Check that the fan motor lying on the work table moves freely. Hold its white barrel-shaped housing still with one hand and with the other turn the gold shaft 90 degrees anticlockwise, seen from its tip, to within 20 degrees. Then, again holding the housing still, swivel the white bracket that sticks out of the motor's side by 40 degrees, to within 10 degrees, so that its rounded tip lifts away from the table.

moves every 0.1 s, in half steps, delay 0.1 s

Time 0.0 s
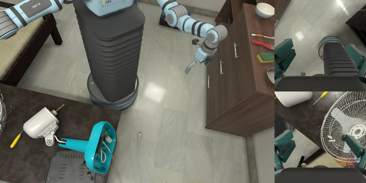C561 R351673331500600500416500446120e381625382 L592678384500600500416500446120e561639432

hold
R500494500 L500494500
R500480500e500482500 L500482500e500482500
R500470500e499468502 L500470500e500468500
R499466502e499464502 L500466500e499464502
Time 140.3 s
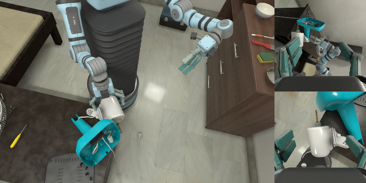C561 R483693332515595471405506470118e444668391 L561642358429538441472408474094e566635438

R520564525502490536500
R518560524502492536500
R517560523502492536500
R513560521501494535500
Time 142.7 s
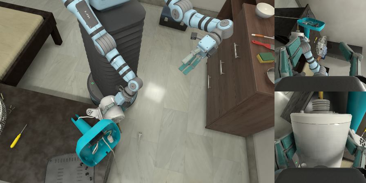C561 R484730339449579466428440467106e475658397 L561642358429538441472408474094e566635438

R498500499500500500490
hold
hold
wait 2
R497496501502496497500
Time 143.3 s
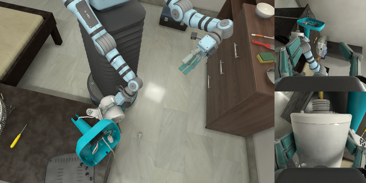C561 R484730339449579466428440467106e475658397 L561642358429538441472408474094e566635438

R493490505504494493500
R486480513507490488500
R480468519509488484500
R478462522508488482500
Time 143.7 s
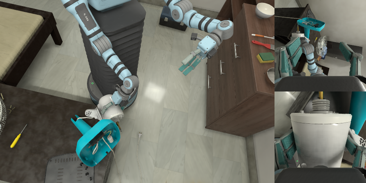C561 R482728341459585468425449459106e469666404 L561642357429538441472408474094e566635438

R479462525508486482500
R480464527509482484500
R479470529507480488500
R477476533505476491500
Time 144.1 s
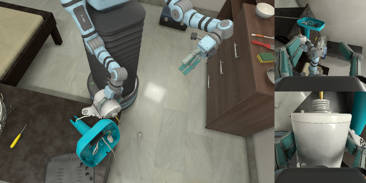C561 R478722346476593471425464445106e459675412 L561642358429538441472408474094e566635438

R473480535506474494500
R472484537504472498500
R471478539500472500500
R470482536497472501500
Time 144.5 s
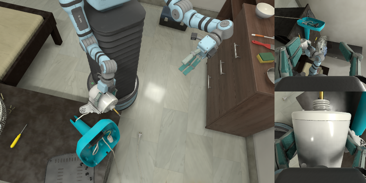C561 R472719354487595472437470428106e449680419 L561642358429538441472408474094e566635438

R468490535497472501500
R465496533495472501500
R461496531494472503500
R460496530494472503500
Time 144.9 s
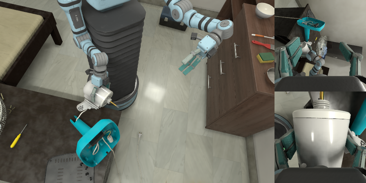C561 R464719361493594467455468417106e439683428 L561642358429538441472408474094e566635438

R457496531494472503500
R453496529492474502500
R452496528492472502500
R462496522495478501500
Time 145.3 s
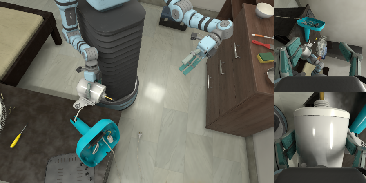C561 R455720367499592462474463411106e423683435 L561642358429538441472408474094e566635438

R471494518496484502500
R485492510
R497490505496498500500
hold
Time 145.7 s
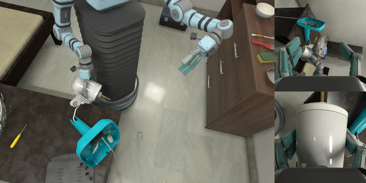C561 R450721369502592461484462409105e411680438 L561642358429538441472408474094e566635438

hold
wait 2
R500488504
hold
hold
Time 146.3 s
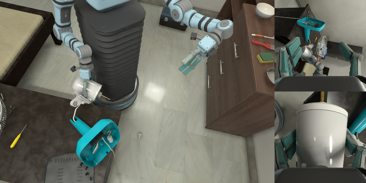C561 R450721369502592460484461409105e411680438 L561642358429538441472408474094e566635438

hold
R491492504495496497500
R477494503493490496500
R464496502490484494500
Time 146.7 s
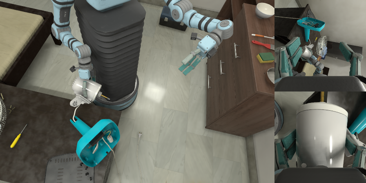C561 R449721370503591460485461409105e409679438 L561642358429538441472408474094e566635438

R455498502490482494500
R450498499490478494500
R447498495491478495500
R447498492491476495500
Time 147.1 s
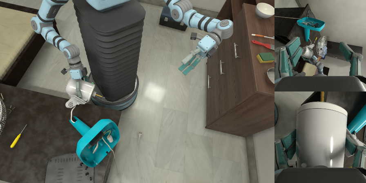C561 R439723368516588455498454411105e389668436 L561642358429538441472408474094e566635438

R446496490493478496500
R445494487493478496500
R447496483492478498500
R449498480494480499500
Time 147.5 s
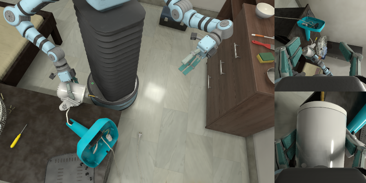C561 R428724365528584454511450414105e371648425 L561642358429538441472408474094e566635438

R451498476496482500500
R454498476496482500500
R459498474495482497500
R466500478497486498500
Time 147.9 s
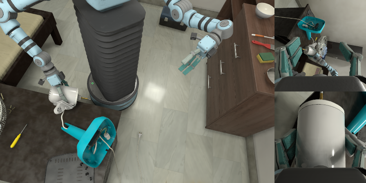C561 R417725360537583458523448418104e367634413 L561642358429538441472408474094e566635438

R474500478495492501500
R483500481495494501490
R485500482496494500500e503504499
R483502481498496499500e502514508
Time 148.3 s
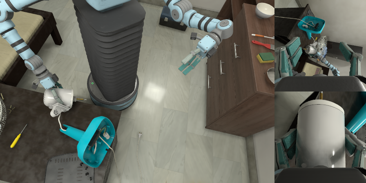C561 R412725356541582460529446421104e367629408 L561642358429538441472408474094e566635438

R478502478496494500500
R469500470494490499500
R460498465496486500500
R468494468497488501500
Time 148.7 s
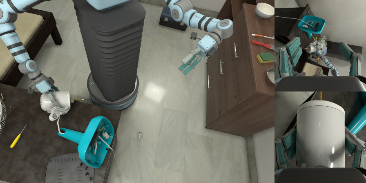C561 R408725351545581463534446423104e368633409 L561642358429538441472408474094e566635438

R479494476497492501500
R493494489
hold
R502494501497500501500
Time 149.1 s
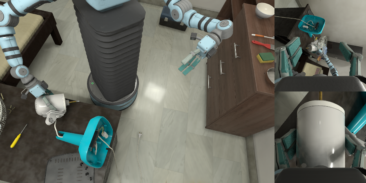C561 R404725347547582466539447425103e369635408 L561642358429538441472408474094e566635438

hold
hold
R497500498496508502500
R492506498494514503500
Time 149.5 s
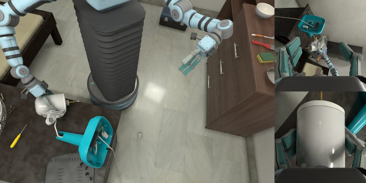C561 R404725347547582466539447425104e369635408 L561642358429538441472408474094e566635438

R488510497493518505500
R486512496496518507500
R488512497497516505500
R490516497499510506510
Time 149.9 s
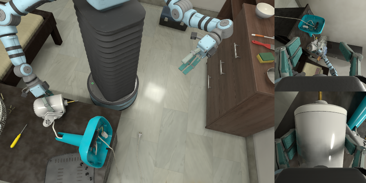C561 R402727346540582458530446422104e369637410 L561642358429538441472408474094e566635438

R494512499497506505508
R496504500
hold
R499500502499500502500
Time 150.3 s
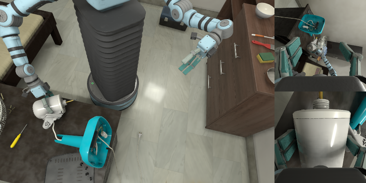C561 R401729345536582456528445421112e370639412 L561642358429538441472408474094e566635438

R502502501494504506500
R507504500487508511500
R513504498482508511500
R514502499484508507500
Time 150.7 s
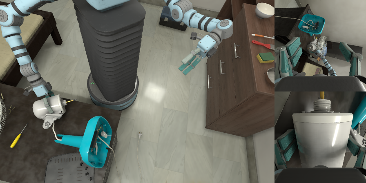C561 R402730345530581450528442424112e369640413 L561642358429538441472408474094e566635438

R509498501491506504500
R503498499
hold
hold
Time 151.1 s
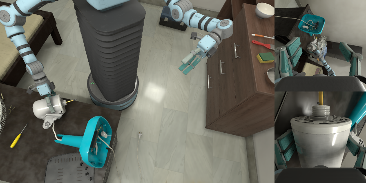C561 R403730345527579444527438426112e370643416 L561642358429538441472408474094e566635438

hold
hold
R500500500
hold
R499500497
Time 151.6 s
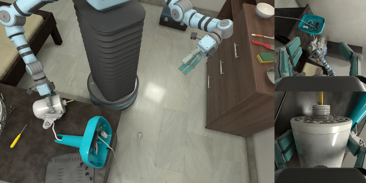C561 R403730345527579444528438426112e370643416 L561642358429538441472408474094e566635438

hold
R500500500
hold
R500500500500500500460
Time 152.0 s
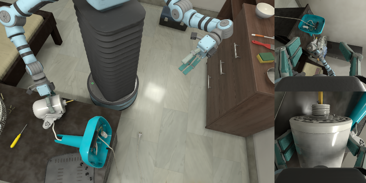C561 R403730345527579444527438426112e370643416 L561642358429538441472408474094e566635438

R500498500500500500460
R500498500500500500460
R499500502500500500490
R500498500500498500490
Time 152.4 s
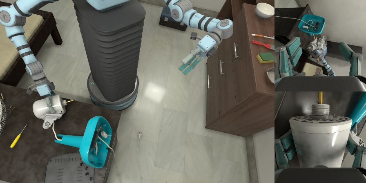C561 R403730344527579444527438426106e370643416 L561642358429538441472408474094e566635438

R499494497502496501490
R496492491502494501500
R496490484502490501500
R494488483502490501500
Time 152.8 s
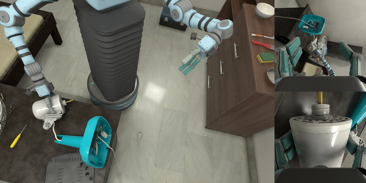C561 R402730343528580447531440426106e370642415 L561642358429538441472408474094e566635438

R492488482499490502500
R489488480497488501500
R487490479497488501500
R488492477496486500500
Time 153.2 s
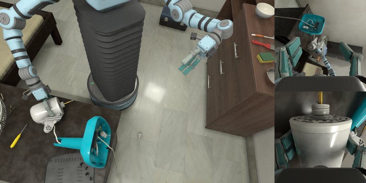C561 R401730339533580450538441429106e371643412 L561642358429538441472408474094e566635438

R488486477497484498500
R488486477497486498500
R489492475497486501500
R494500483497490501500
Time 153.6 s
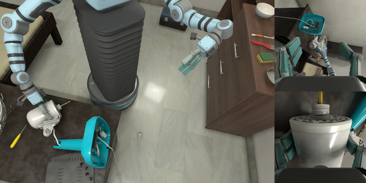C561 R399729333540579454546439435106e375646409 L561642358429538441472408474094e566635438

R496498491497496501500
R500496500
hold
hold
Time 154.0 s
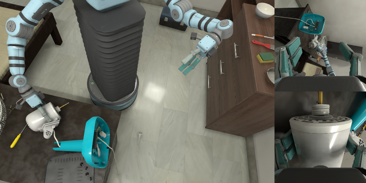C561 R398730331542579455548439437106e378650406 L561642358429538441472408474094e566635438

hold
R500502500500498500510
R500500500499500502507
hold
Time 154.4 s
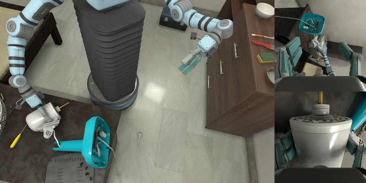C561 R398730331542579455548438438106e378650406 L561642358429538441472408474094e566635438

hold
R500498500
hold
hold
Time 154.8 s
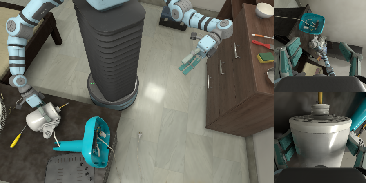C561 R398730331542579454548438437113e378650406 L561642358429538441472408474094e566635438

hold
hold
R496488507505498503500
R493476512512498507504
R495468516518500513500
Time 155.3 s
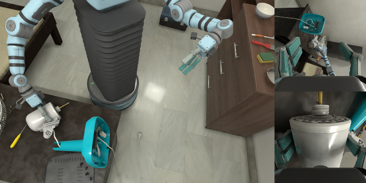C561 R398729331541580456549440437113e377649406 L561642358429538441472408474094e566635438

R500464516522502522500
R505464515523502527500
R510468510522502529500
R514468508520504530500
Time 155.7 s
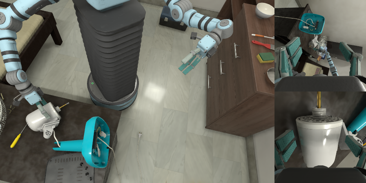C561 R397723334530589466555455430117e372636402 L561642358429538441472408474094e566635438

R516468509519504532500
R518466508515504534500
R521462508510504536500
R521462508502504536500
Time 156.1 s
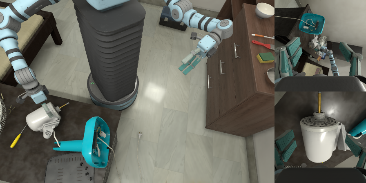C561 R401715337504598480561481423117e374636399 L561642358429538441472408474094e566635438

R523460509497504537500
R524460507493502535500
R524460507490502533500
R521466508488502528500
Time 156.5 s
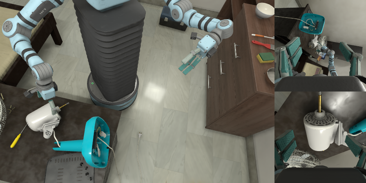C561 R406706338478595478562497422117e381647398 L561642358429538441472408474094e566635438

R515474506490502525500
R509486505494502515500
hold
hold
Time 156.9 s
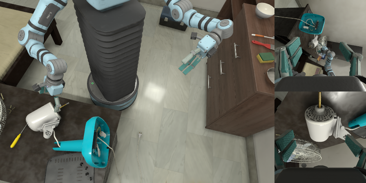C561 R409700339463589472562501421117e389657399 L561642358429538441472408474094e566635438

hold
hold
hold
hold
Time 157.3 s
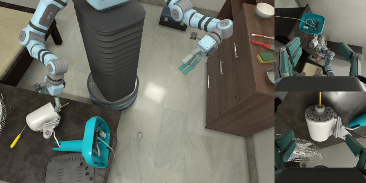C561 R409701340462588472561501421117e390658399 L561642358429538441472408474094e566635438

hold
hold
hold
hold
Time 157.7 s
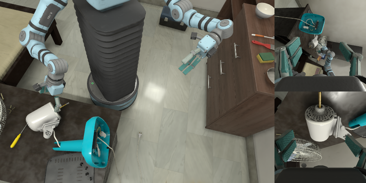C561 R409701340462588472561501421117e390658399 L561642358429538441472408474094e566635438

hold
hold
hold
hold
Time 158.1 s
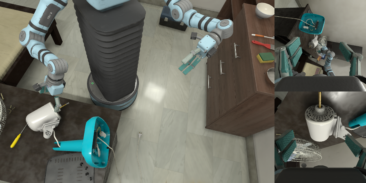C561 R409701340462588472561501421117e390658399 L561642358429538441472408474094e566635438

done
